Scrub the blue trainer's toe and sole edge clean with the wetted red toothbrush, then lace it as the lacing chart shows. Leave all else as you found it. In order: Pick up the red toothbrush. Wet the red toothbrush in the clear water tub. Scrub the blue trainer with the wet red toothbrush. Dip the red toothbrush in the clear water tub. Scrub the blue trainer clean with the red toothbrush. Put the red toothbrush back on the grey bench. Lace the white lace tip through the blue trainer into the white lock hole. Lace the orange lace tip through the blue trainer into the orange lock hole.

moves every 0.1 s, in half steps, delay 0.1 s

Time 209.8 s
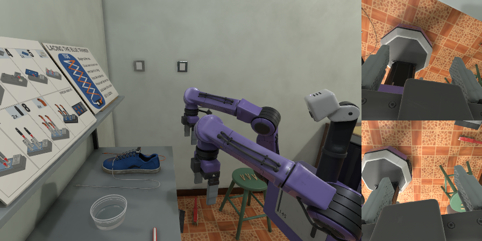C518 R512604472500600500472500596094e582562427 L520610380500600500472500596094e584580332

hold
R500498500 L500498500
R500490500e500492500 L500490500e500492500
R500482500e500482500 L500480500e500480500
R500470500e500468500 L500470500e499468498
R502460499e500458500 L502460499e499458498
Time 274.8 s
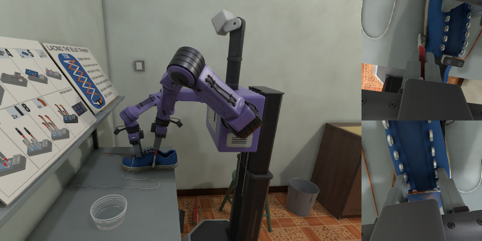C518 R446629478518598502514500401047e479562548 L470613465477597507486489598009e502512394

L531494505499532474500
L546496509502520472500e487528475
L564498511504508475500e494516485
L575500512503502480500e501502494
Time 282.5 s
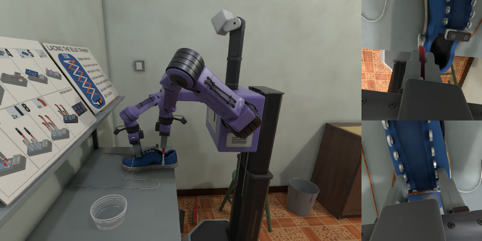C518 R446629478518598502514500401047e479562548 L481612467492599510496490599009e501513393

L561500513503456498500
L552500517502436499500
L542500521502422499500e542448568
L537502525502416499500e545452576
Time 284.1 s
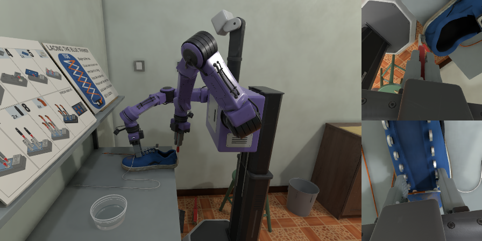C518 R446629478518598502514500401047e479562548 L497612472493600507433491573009e511501408

L440500482499556508500e468538452
L432500487500546510500
L424500490500528510500
L414500490500512514500
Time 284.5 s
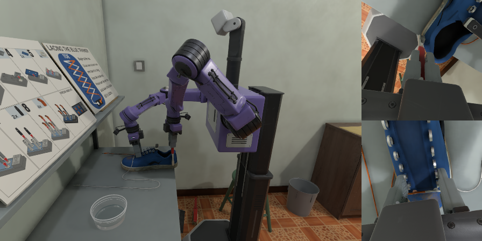C518 R446629478518598502514500401048e479562548 L489612469496600507456491590009e505507398

L419502489501502522500e497502500
L429502490499504526500e501494509
L441502490494524529500e501496509
L454502494490544527500e497502502
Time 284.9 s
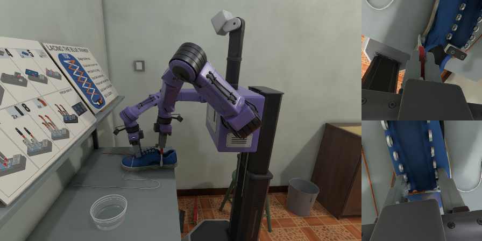C518 R446629478518598502515500401047e479562548 L475612467487599507462488592009e504509398

L480500497491554514500
L507498500493550497500
L535498504498534484500
L551498510503518476500
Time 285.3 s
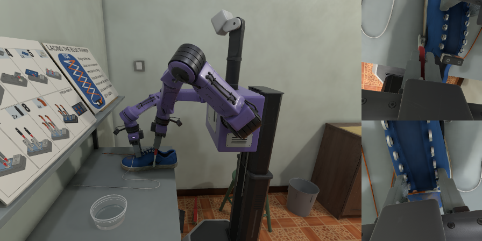C518 R446629478517598502515500401047e479562548 L470612466479597507489490599009e503510396

L567498511503506476500e494512485
L577498514503502480500e501502494
L578500513503490488500e512486506
L573500512503476493500e521470522
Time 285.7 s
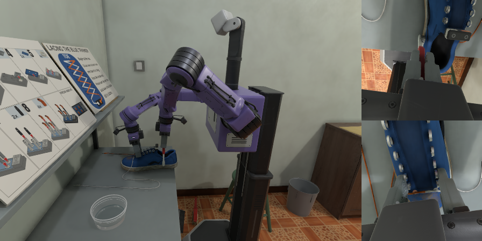C518 R446629478517598502515500401047e479562548 L481612468492599509496490599009e502512394

L561500513503454498500e530458538
L552500517502436499500e536450558
L544500520502422499500e545448573
L537500525500416500500e548450581
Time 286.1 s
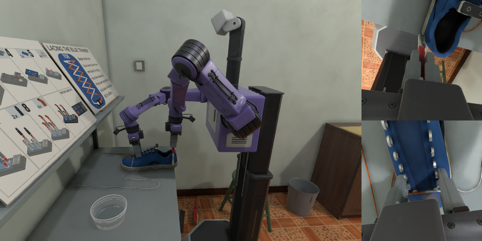C518 R446629478518598503515500401047e479562548 L492612470492599509474490596009e506506399

L533500525500426500500
L527500527498442501500
L521500532497466500500
L512500533495484496500
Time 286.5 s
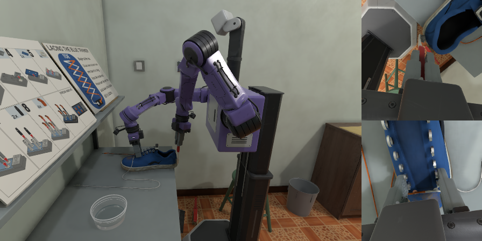C518 R446629478518598503515500401047e479562548 L498612474489599504435490576009e514498413

L504500512499496498500
L496500488503500500500
L488500469506500501500
L481500470507502500500e490506455
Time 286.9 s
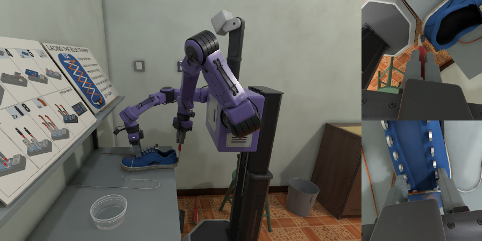C518 R446629478518598502515500401047e479562548 L499612477489599502430491571009e515498417

L475502471505506497500
L470502475504514495500
L464500477503534498500
L454500477501552502500
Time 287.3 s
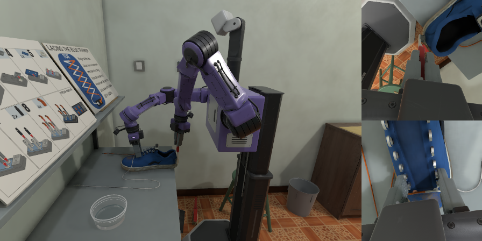C518 R446629478517598502514500401047e479562548 L496612473493600506432490573009e512500408

L442500480499556506500
L432500487500546507500e469536461
L424500490500528510500e475530471
L416500489500512514500
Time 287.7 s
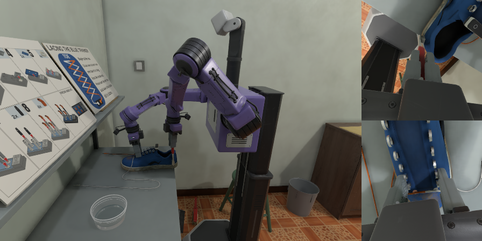C518 R446629478517598502514500401048e479562548 L489612469496600508456491589009e506507399

L419500489499502523500
L429500490497504527500
L445502492493522527500
L460502492492542523500e498504497
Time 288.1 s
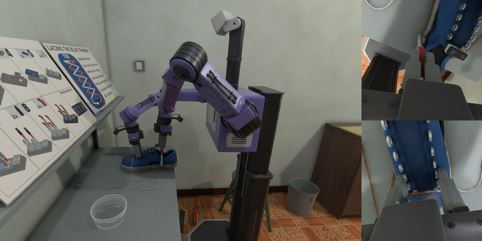C518 R446629478518598502515500401048e479562548 L475612467486599507462488592009e504508399

L479502478493540515500e498508477
L494500465e505506462
L502498469e509500471
Le507500485
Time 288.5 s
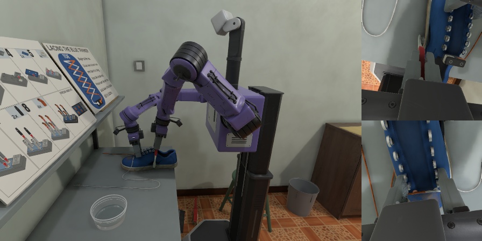C518 R446629478517598502515500401048e479562548 L470612464478597507482489598009e505509396

L501500494
hold
hold
L505472455496502501500
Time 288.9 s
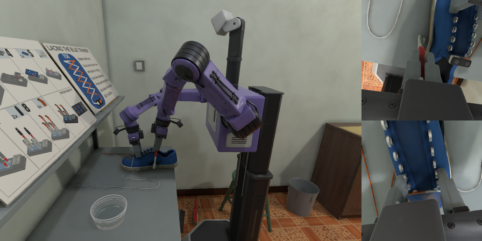C518 R446629478518598502514500401048e479562548 L471612462477597507483489598009e505509394

L512442410494502502500e562486408
L515420376494504502500e590490371
L514422365493504500500e600508364
L494440361491506501500e593528376
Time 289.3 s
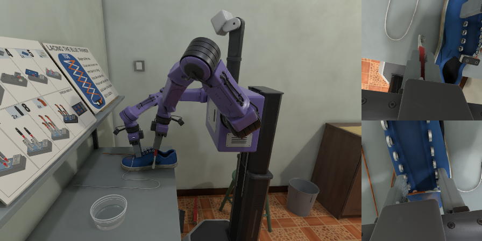C518 R446629478517598502514500401048e479562548 L472605450476597505484491598009e514507382

L475460358490506500500e581546390
L458476353490504500500e569558404
L450484349490504500500e560568412
L448488348490504503500e553588415
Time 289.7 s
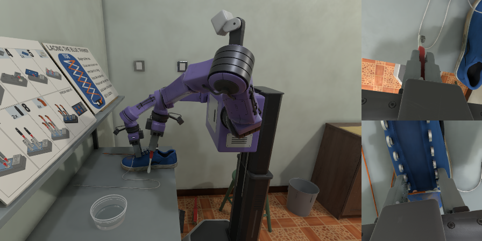C518 R446629478517598502514500401048e479562548 L469596427476597502488495599009e529514362

L448490348490504503500e544602421
L448492348490504503500e541604434
L452496355490504500500e535586453
L466498394
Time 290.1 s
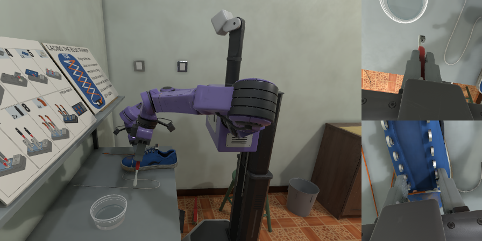C518 R446629478517598502514500401048e479562548 L461594401475597499491499600009e537530348

hold
hold
hold
L499500498498500501500
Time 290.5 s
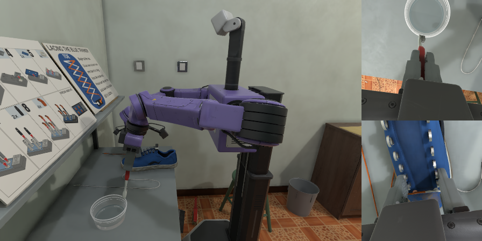C518 R446629478517598502514500401048e479562548 L456594388475597496492502600009e540536344

hold
hold
hold
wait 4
L468524496
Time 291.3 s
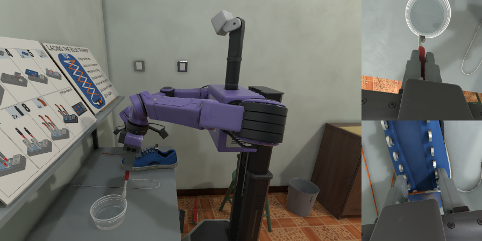C518 R446629478517598502514500401048e479562548 L456593388475597495492503600009e540536344

R504506499500502497500 L438546493
R503508498 L420564491
R502510499502500499500 L424568493
R502510499500500500500 L447568494
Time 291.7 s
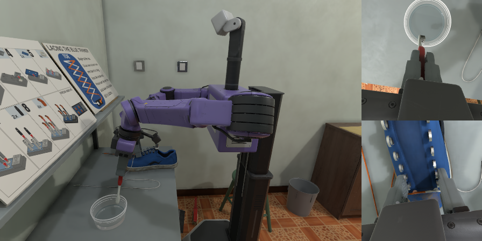C518 R446629478518598502514500401048e479562548 L449599387476597495491503600009e533533347

L468568496
L483568497e477520502
L492564496
L496546488
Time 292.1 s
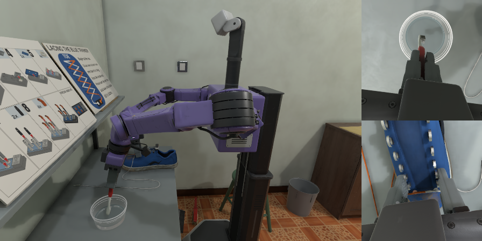C518 R446629478518598502514500401048e479562548 L442611386475597495492503600009e526533350

L498524484
L498508504
L499502526
L498502521
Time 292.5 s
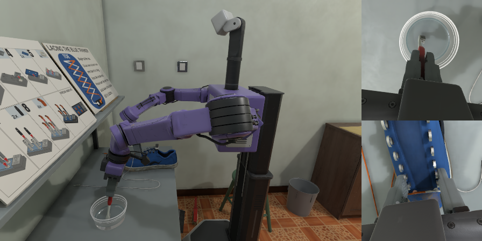C518 R446629478518598502514500401048e479562548 L441617385474597495492502600009e525536350

L498496501
L499472488
L500442490
L502416496e525484494
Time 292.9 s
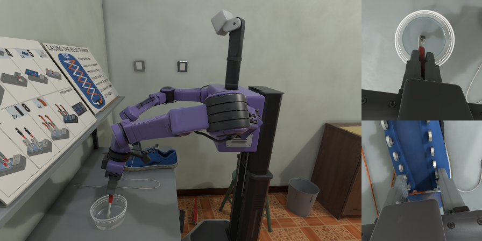C518 R446629478518598502514500401048e479562548 L441616387474597495492503600009e524535351

L505406506e523480498
L514400537502500499500e516472506
L527404572503498500500
L547428597504498499500
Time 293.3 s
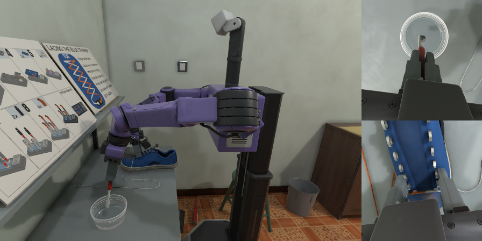C518 R446629478518598502514500401048e479562548 L442600388474596496492502600009e528531350

L566458603504496499500
L586498599507496500500
L599528596507496500500e516488498
L597546600507496500500e499488508
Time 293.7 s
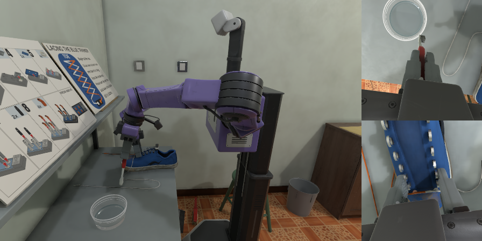C518 R446629478518598502514500401048e479562548 L452591404473596497490500599009e530524353

L583550608507494500500e475474527
L556550622510494500500e445456557
L534548636510494500500e420450584
L518548645510496500500e405452605
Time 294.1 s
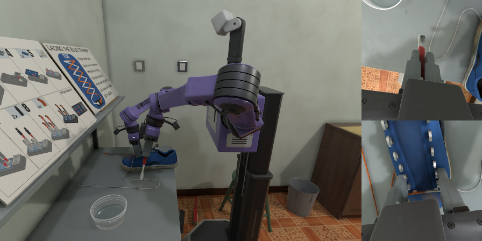C518 R446629478518598502514500401048e479562548 L466599422473596500486496599009e527520357

L513546648510498500500e404464620
L511546649510498500500e408474630
L509544643e420486632
L509532605e446496596
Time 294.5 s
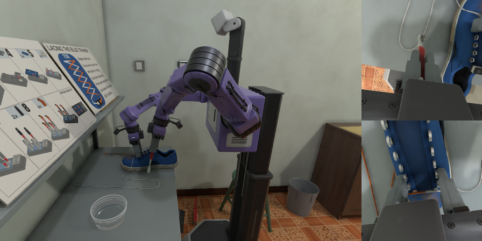C518 R446629478518598502514500401048e479561548 L469606446472596503484492598009e511512377

hold
L504506519
L501502502503500500500
L500502500
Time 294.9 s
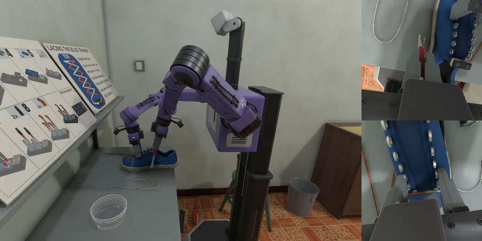C518 R446629478518598502514500401048e479562548 L470610459472596505483490598009e505512389

hold
hold
L495520511500500497500
L494536519501500494500
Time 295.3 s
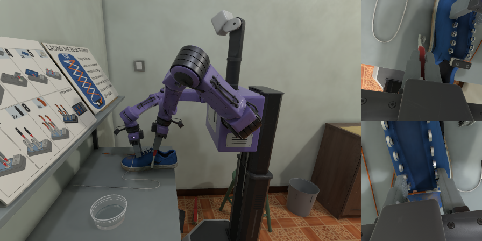C518 R446629478517598502514500401048e479562548 L470610459472596506483489598009e505512389

L491536526
L494520526500502497500
L502504523499512496500
L515500521499522491500e488516497
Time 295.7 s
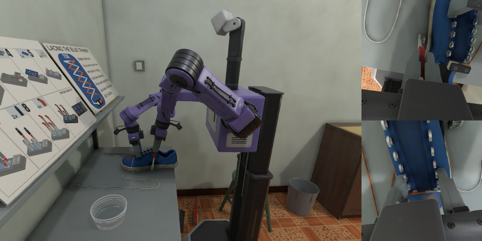C518 R446629478517598502514500401047e479562548 L469615463475597506483490598009e501514393

L533498518501520484500e488520484
L550498518507512475500
L568498520510506476500
L577500518509502479500
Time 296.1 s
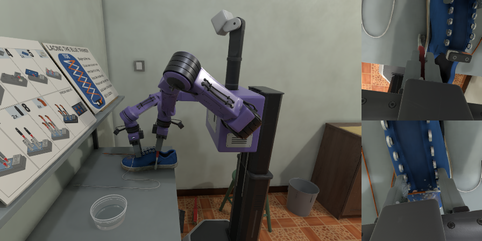C518 R446629478517598502514500401048e479562548 L473615466482598505492493599009e499516394

L580500516508492487500e507490500
L575500515507476493500
L564500513505456497500
L553500516503438498500e530452555
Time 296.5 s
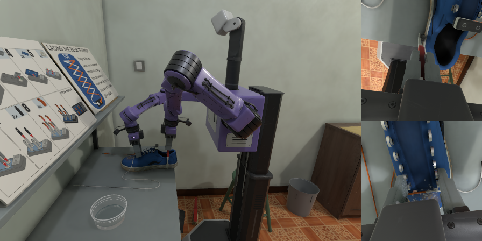C518 R446629478518598502515500401048e479562548 L486615468490599508487491599009e500514394

L546500519502422499500e534450572
L539500524503416500500e538452576
L533500525503430500500
L527500527501450502500
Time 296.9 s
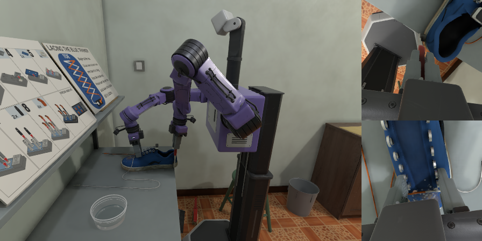C518 R446629478518598502515500401048e479562548 L495615471488599503448491585009e506505406

L517500534499472498500
L511498536496488498500e510496552
L502500516502496499500e517490527
L494500492507500503500e523482498
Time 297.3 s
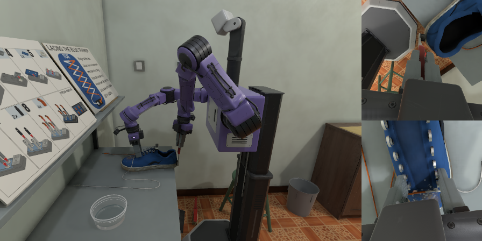C518 R446629478517598502515500401048e479562548 L499615476488599498430493571009e509502417

L484500474511500505500
L475500469508502501500
L470500472506504498500
L466500473506510498500
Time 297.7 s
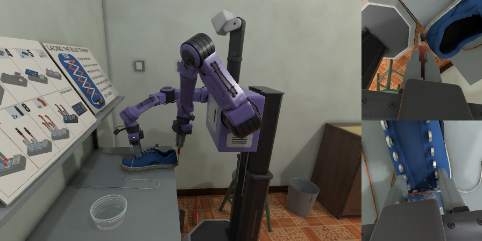C518 R446629478517598502515500401048e479562548 L498615474489599501430491571009e511501414

L463500475504530499500
L455500478503548500500e467536433
L446500482502554503500
L435500488502546503500
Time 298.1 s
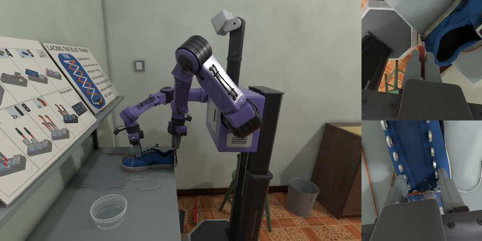C518 R446629478517598502515500401048e479562548 L493615470492600505440491580009e507504405

L423500489501528509500
L416500489501512512500e484520482
L417502488500504520500e494506499
L426500489497504527500e501496509
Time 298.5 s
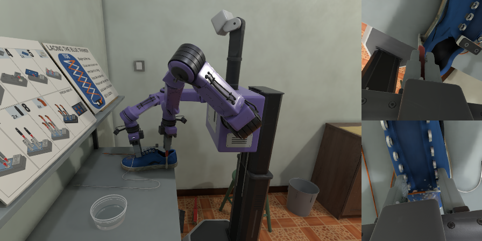C518 R446629478517598502515500401048e479562548 L481615467491599506458491590009e502510399

L438500493494526529500
L454500498491548526500
L470500499494546516500
hold
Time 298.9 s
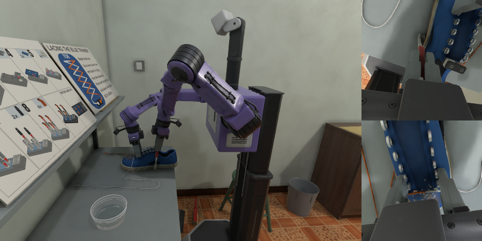C518 R446629478517598502515500401048e479562548 L471615465478597504471490595009e502510400

hold
hold
hold
L507500507503510500500
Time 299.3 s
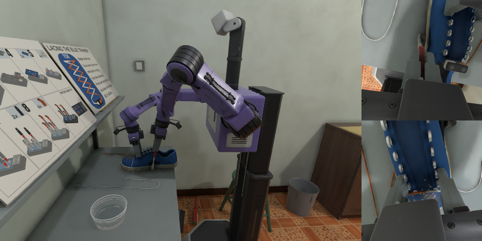C518 R446629478517598502515500401048e479562548 L469615465476597504482492598009e502511399

L520498510503516498500
L539498514505516487500
L556498516508510477500e491520470
L571498520511506475500
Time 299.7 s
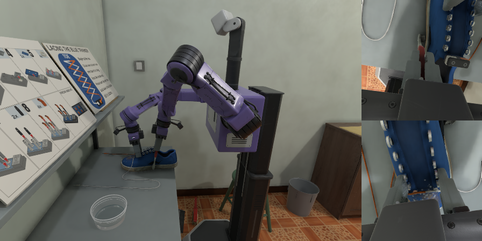C518 R446629478517598502515500401048e479562548 L471615466477597504488493599009e502511399

L581500521512502479500
L581500521509492486500
L577500518509476491500e517476517
L566500519506456495500e526466536
